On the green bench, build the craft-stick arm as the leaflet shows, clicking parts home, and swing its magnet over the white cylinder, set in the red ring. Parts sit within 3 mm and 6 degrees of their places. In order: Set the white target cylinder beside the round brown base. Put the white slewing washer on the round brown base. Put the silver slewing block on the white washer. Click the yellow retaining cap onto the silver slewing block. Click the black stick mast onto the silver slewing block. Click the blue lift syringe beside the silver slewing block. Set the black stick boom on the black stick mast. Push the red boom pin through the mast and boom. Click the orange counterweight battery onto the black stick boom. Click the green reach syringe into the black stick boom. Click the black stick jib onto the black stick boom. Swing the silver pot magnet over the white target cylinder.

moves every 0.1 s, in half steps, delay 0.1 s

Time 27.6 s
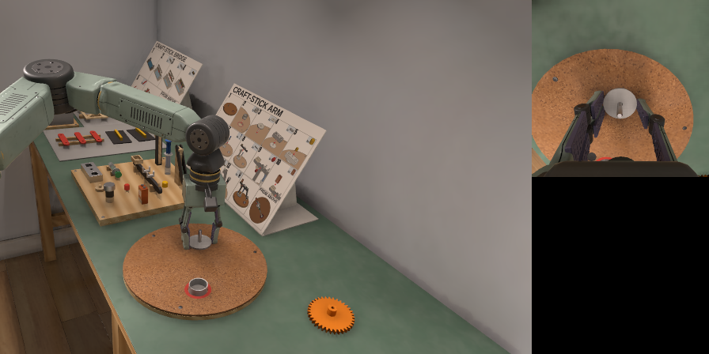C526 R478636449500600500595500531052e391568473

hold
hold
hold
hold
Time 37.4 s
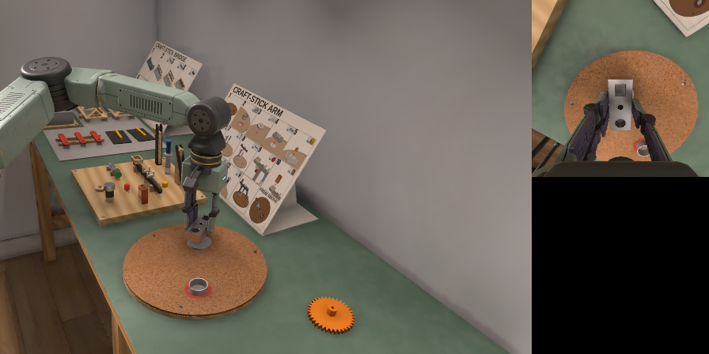C526 R477626450500600500596500474034e390566473

hold
R500516500
R502532499
R502534499
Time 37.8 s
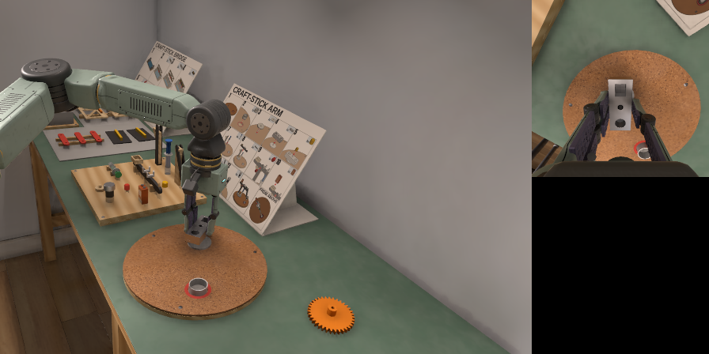C526 R477629449500600500596500474034e390567473

R502524499
R502512499
hold
hold
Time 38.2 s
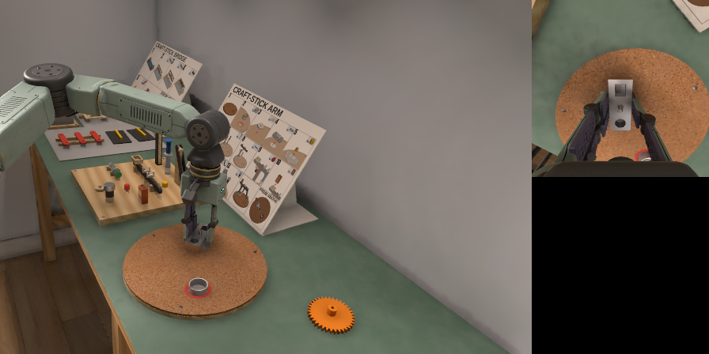C526 R477633449500600500596500474034e391570474

R502500499
R502500499500500500514
R502500499500500500513
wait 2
R498500501
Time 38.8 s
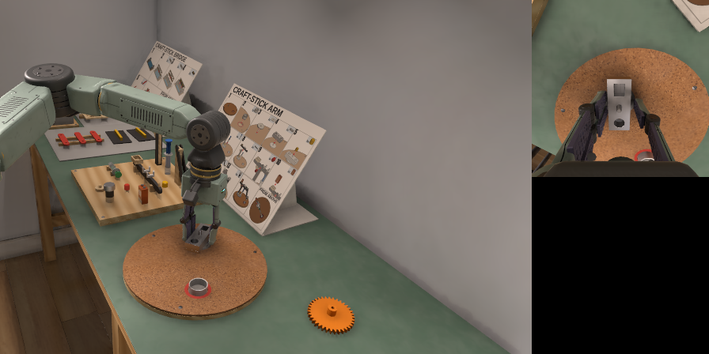C526 R478633449500600500596500474046e391570474

hold
hold
hold
R497474502
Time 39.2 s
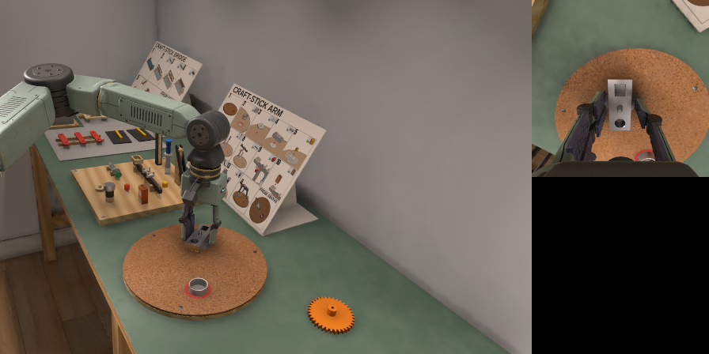C526 R477633449500600500596500474047e391570474

R490446507500504500500
R470428520500510500500
R447428535500518500485
R430440554500524500500
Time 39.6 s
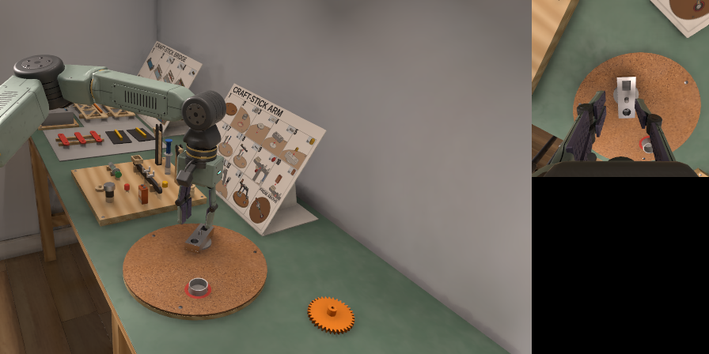C526 R473622452500600500595500469047e387566473

R423458565500530500500
R426474576498532501500
R430484583501534502500
R438492594501534502500
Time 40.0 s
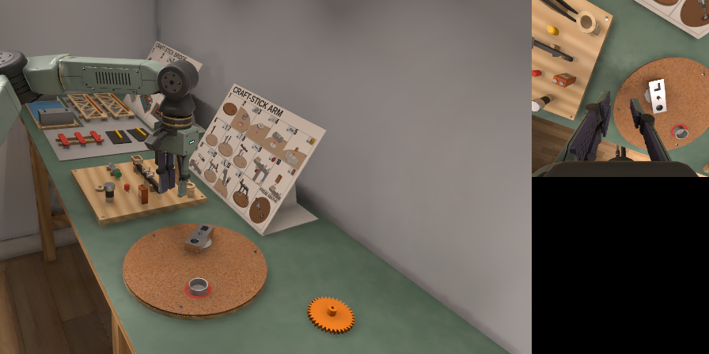C526 R457613467501600500586499449032e370565471

R446500599501534502500
R458508603501534502500
R467516609500534500500
R477524609500532500500
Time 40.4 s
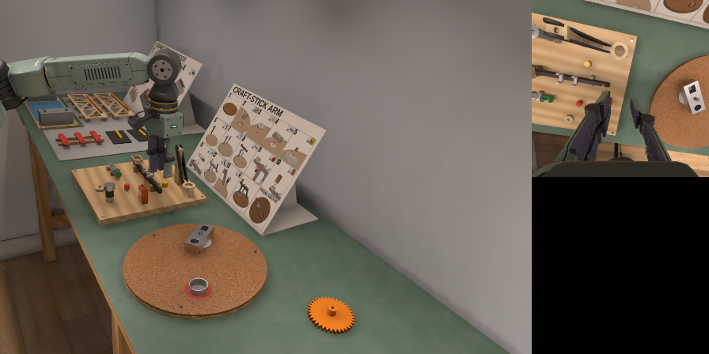C526 R447613488500600500570500429032e360570470

R487532603503530501500
R496538577503522501500
R500542550503514501500
R502548525
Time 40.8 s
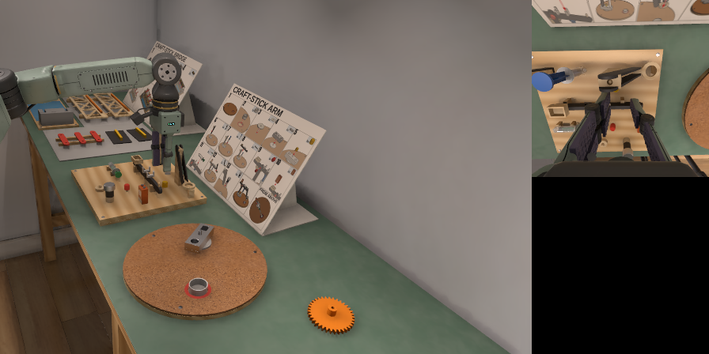C526 R444620507500600499556499417032e362575471

R503548508503502501500
R502532499
R500510500
hold
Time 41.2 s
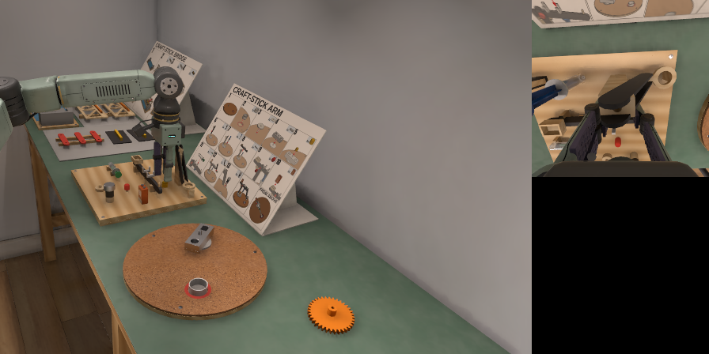C526 R444628509500600500554500416032e363580472

hold
R502514499500500500494
R502524499
R502528499
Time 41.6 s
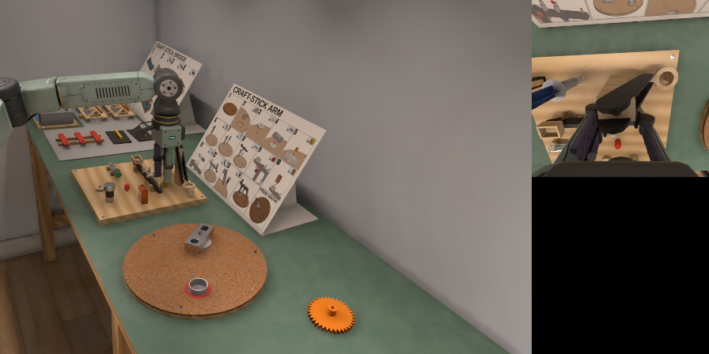C526 R444630509500600500554500416027e363580472

R499524498
R499516498
hold
hold
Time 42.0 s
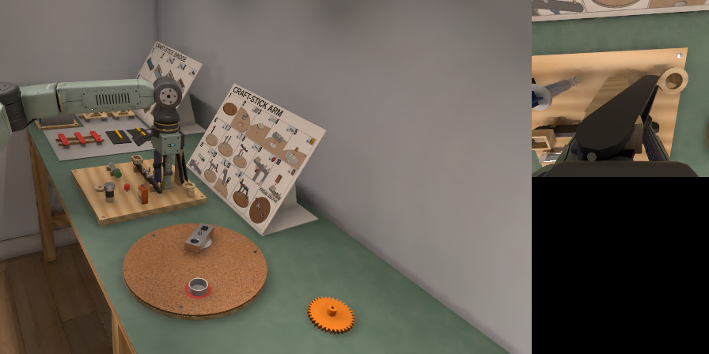C526 R444634508500600500554500416026e362582472

hold
R500500500500500500482
hold
hold
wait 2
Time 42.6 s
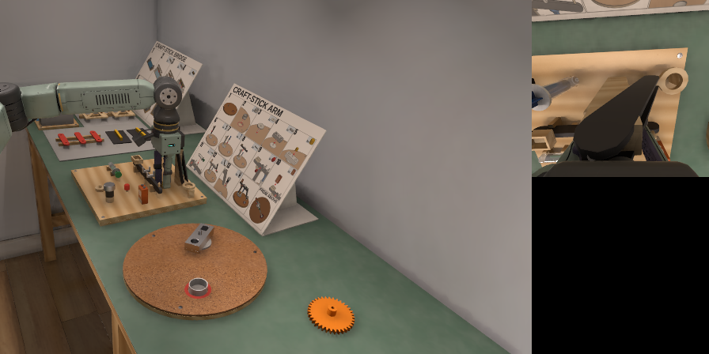C526 R444634508500600500554500416015e362583472

hold
R500490500
R500472500
R500460500
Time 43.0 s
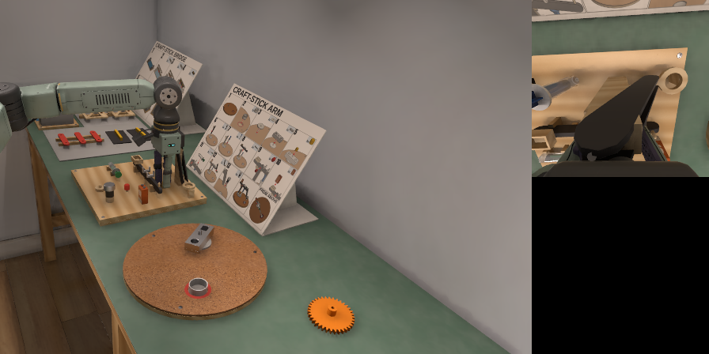C526 R444633508500600500554500416014e362582472

R500458500
R500470500
R501486502
hold
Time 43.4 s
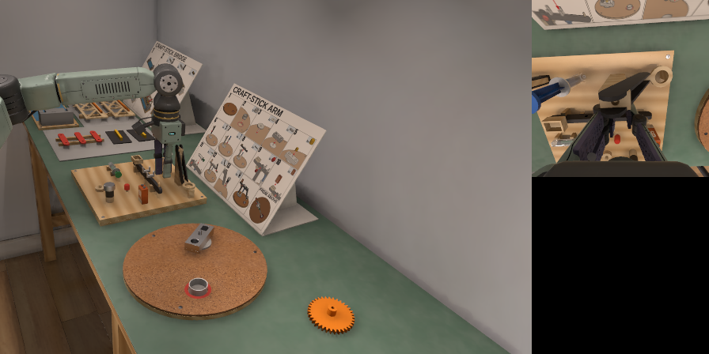C526 R444625508500600500554500416014e363578471

hold
hold
R499486496500498500500
R500470486500496500500
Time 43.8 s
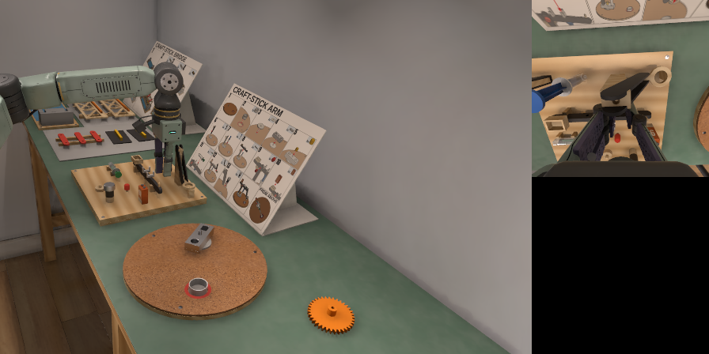C526 R444625508500600500554500416014e363578472

R501464461500488500500
R503468433500480500500
R509474412500474500500
R515480403497470499500
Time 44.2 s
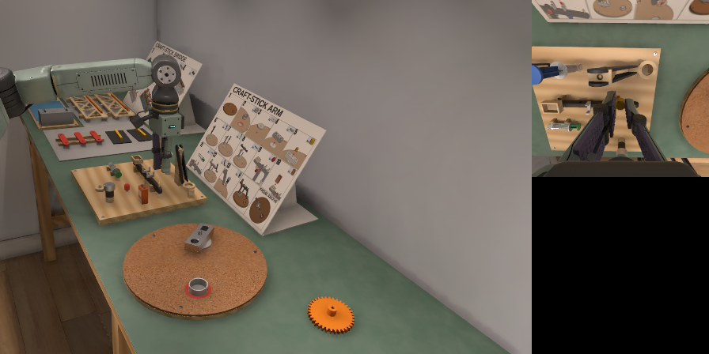C526 R445619500500600501561501421014e361574470

R526486401497466499500
R536490402498464501500
R543494406498466501500
R548498410497466499500
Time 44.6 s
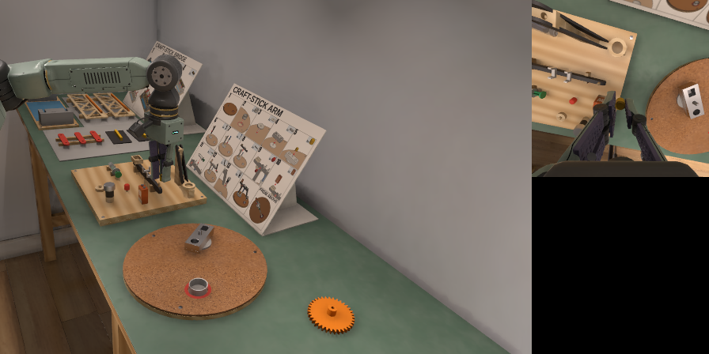C526 R450615480500600501578501438014e361570470

R559502415497466499500
R567506420497466499500
R576510426500466500500
R576514433499468498500
